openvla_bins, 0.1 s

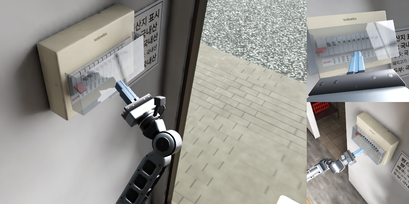R -100 -47 961, -62 -74 26, 73 -43 54, 0. Camera 2133, 6 -75 -66

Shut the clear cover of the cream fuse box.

127 128 128 128 128 128 0
